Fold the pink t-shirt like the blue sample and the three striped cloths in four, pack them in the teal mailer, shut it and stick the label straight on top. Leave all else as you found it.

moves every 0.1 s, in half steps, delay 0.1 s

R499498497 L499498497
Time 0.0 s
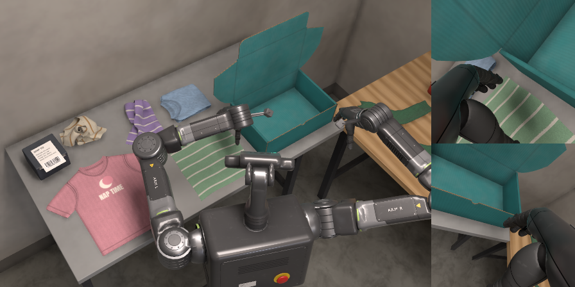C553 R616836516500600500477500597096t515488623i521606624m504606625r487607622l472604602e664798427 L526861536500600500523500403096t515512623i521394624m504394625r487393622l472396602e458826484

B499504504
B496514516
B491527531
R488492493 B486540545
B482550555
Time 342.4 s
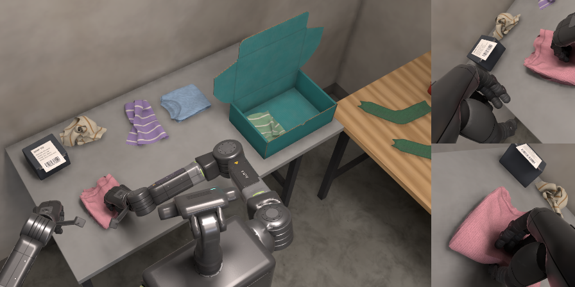C553 R427886465490599508423487563021t515527625i521561626m504566625r487563622l472567609e521832482 L393849431499600505518505402025t515473624i521433625m504434625r487433622l472431610e376810330

Rt500505500i500493500r500494500l500494500
Rt500506500m500496501r500494500l500494500
Rt500506499i499493499m500496500r500494500l500494500
Rt500507499i499491498m500495500r500493499l500494500
Rt500507499m500495500r500493499l500494500
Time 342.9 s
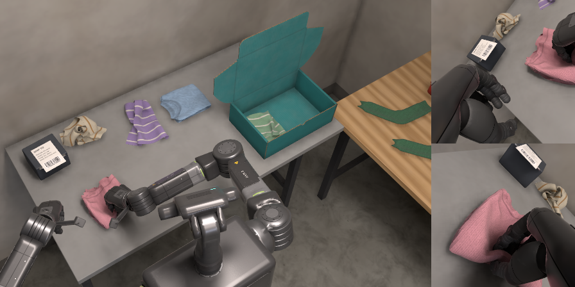C553 R427886465490599508423487563009t515533625i521554626m504559625r487555622l472556610e521831482 L393849431499600505518505402025t515473624i521433625m504434625r487433622l472431610e376810330

Rt500503499i500493498m500496500r501493499l500494500
Rt500502499i500498499m500495500r501494499l500495500
Rt501513496i499493497m500498499l500498500
Rt503531488i498484493m501495497
Rt505544477i497476488m501491495
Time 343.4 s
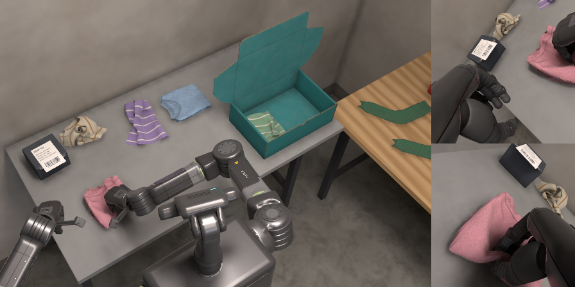C553 R427886465490599508423487563005t515533625i521551626m504556625r487549622l472550610e521831482 L393849431499600505518505402025t515473624i521433625m504434625r487433622l472431610e376810330

Rt506546473i497473486m501489495
Rr501494497
Ri496472485l500499500
Rt506545473i496471485m500490496
hold
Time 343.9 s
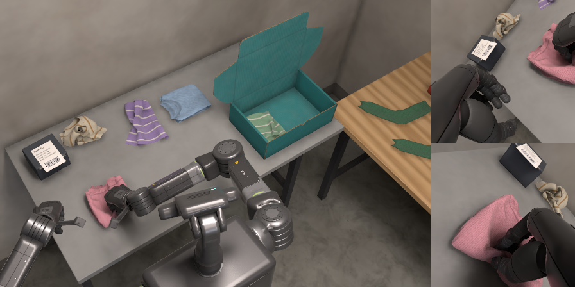C553 R427886465490599508423487563001t516537624i521552626m505554623r488547620l472550610e521831482 L393849431499600505518505402025t515473624i521433625m504434625r487433622l472431610e376810330

Ri496471484m500490495
Rt506546472
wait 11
R504504500
R504500500
R504492502500500500500
R502484501
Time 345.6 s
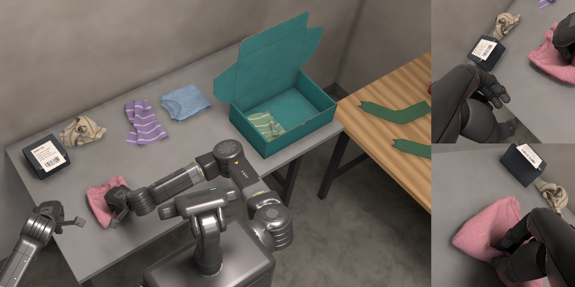C553 R427885465490599508423487563001t516537624i522552626m504553623r488545620l472549610e521831483 L393849431499600505518505402025t515473624i521433625m504434625r487433622l472431610e376810330

R501470503502498501500e498480506
R498460504501498503500e497472507
R496450505501498503500
R493446506500496500500
R491440511
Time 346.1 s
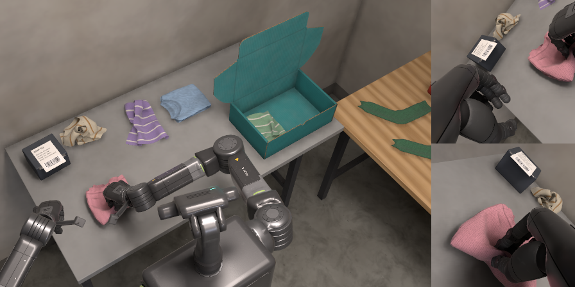C553 R425876466489599509422486561000t516537624i522552626m504553623r488545620l472549610e520825484 L393849431499600505518505402025t515473624i521433625m504434625r487433622l472431610e376810330

R489438515498496499500
R487436516498494499500
R487434516498494499500e495458507
R489434517499494497500e494458504
R490434520497496497500e494456504
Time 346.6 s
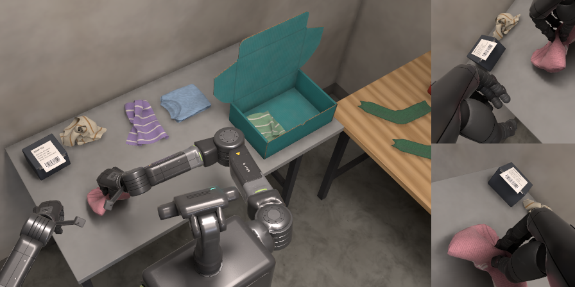C553 R422861470490599507419488558000t516537624i522552626m504553623r488544619l472549610e520816486 L393849431499600505518505402025t515473624i521433625m504434625r487433622l472431610e376810330

R493436523496496494500
R495436524496496494500
R502438522496496494500
R507440520496496494500
R518446520496496494500
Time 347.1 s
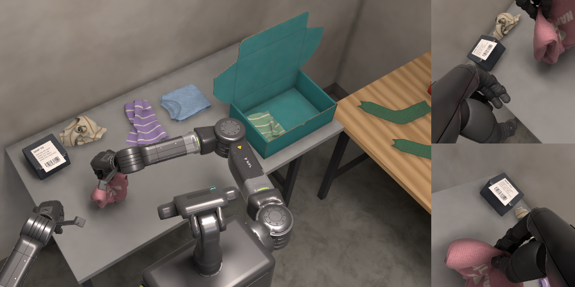C553 R421847475495600503417494556000t516537624i522552626m504553623r488544619l472549610e519807487 L393849431499600505518505402025t515473624i521433625m504434625r487433622l472431610e376810330

R526450521496498494500
R536454523498498495500
R541460526498498495500
R542466524497498497500e537480511
R537474520e531484508
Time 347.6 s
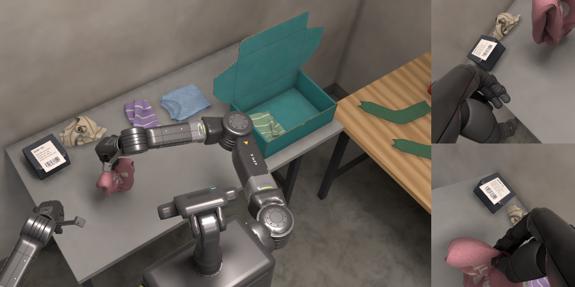C553 R429836481499600501416499554000t516537624i522552626m504553623r488544619l472549610e526802489 L393849431499600505518505402025t515473624i521433625m504434625r487433622l472431610e376810330

R529484514499500497500e524488505
R520490508
hold
hold
hold
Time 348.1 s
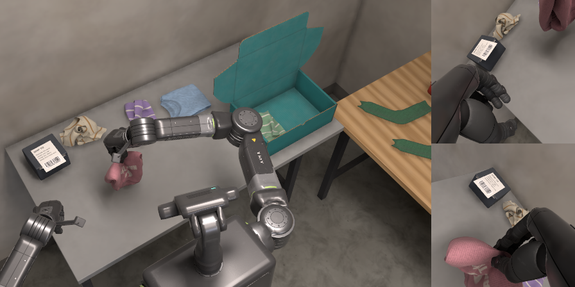C553 R433834483500600500416500554000t516537624i522552626m504553623r488544619l472549610e530801489 L393849431499600505518505402025t515473624i521433625m504434625r487433622l472431610e376810329

hold
hold
hold
hold
hold
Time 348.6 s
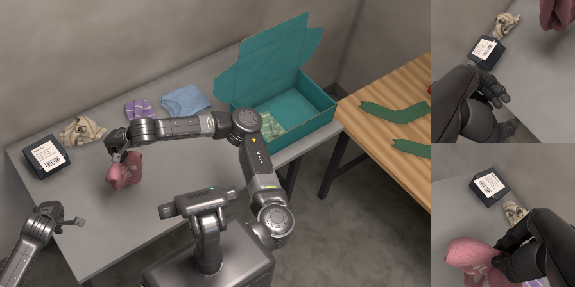C553 R433834483500600500416500554000t516537624i522552626m504553623r488544619l472549610e530801489 L393849431499600505518505402025t515473624i521433625m504434625r487433622l472431610e376810329

hold
hold
hold
R510494502
R517492507500498500500
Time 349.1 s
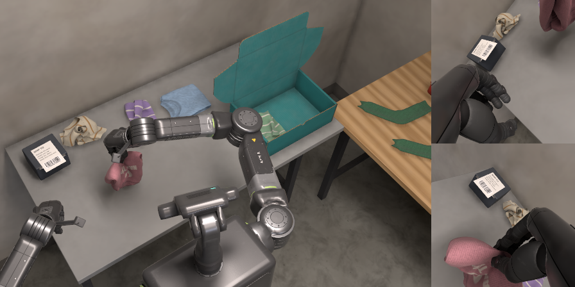C553 R433834483500600500416500554000t516537624i522552626m504553623r488544619l472549610e530801489 L393849431499600505518505402025t515473624i521433625m504434625r487433622l472431610e376810329

R529486514
R540482518500498500500
R555476525500496500500
R563472530
R572470536500494500500
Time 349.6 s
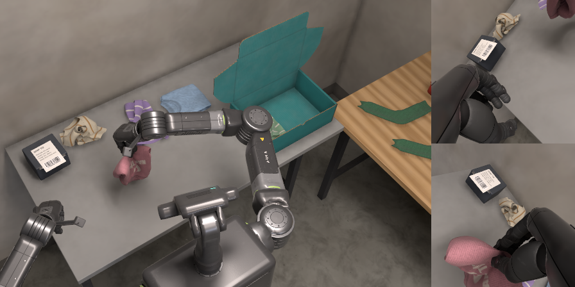C553 R443830488500600500415500552000t516537624i522552626m504553623r488544619l472549610e540800491 L393849431499600505518505402025t515473624i521433625m504434625r487433622l472431610e376810329

R574470537
R574472537498494499500
R576470537e572492497
R576472537500494500500e574490493
R576472537500494500500e568494491
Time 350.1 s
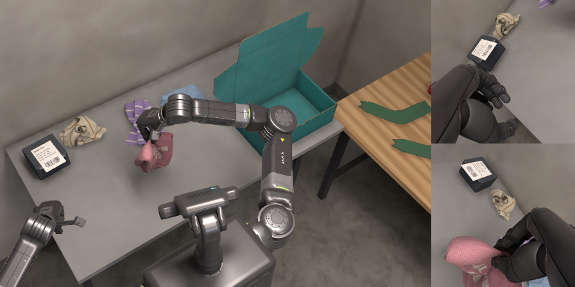C553 R461824497500600500412500548000t516537624i522552626m504553623r488544619l472549610e558799491 L393849431499600505518505402025t515473624i521433625m504434625r487433622l472431610e376810329

R576474537
R575476539498496499500
R575476539500496500500
R575478539500494500500r500499500
R574478537
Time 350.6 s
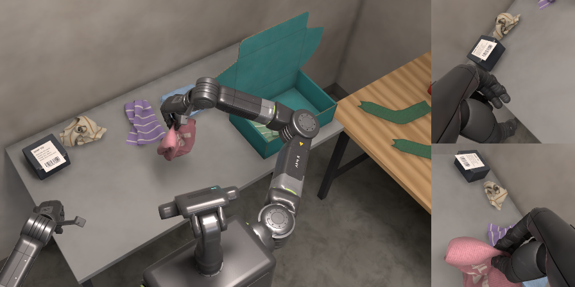C553 R479818506500600500410500545000t516537624i522552626m504553623r488544619l472549610e573800487 L393849431499600505518505402025t515473624i521433625m504434625r487433622l472431610e376810329

R570480535500496500500
R561482531501496498500r501498499
R550486527
R534490518
R521492511500498500500m501491496
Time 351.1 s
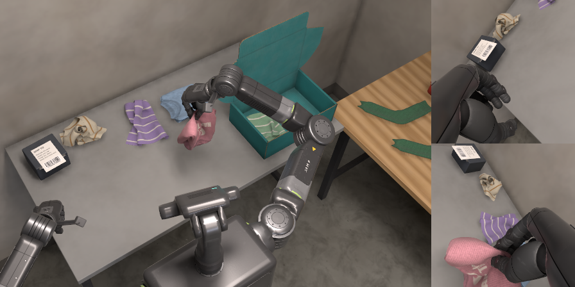C553 R493815514500600500409500542000t516537624i522552626m504552623r489543619l472549610e582800484 L394849431499600505518505402025t515473624i521433625m504434625r487433622l472431610e376810329

hold
R504496500
hold
R501498498
hold
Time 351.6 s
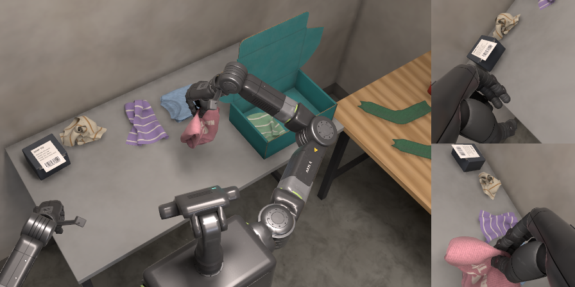C553 R494814514500600500409500541000t517537624i522552626m504552624r489543619l472549610e583800483 L393849431499600505518505402025t515473624i521433625m504434625r487433622l472431610e376810329

hold
hold
R499498497
hold
R499498497
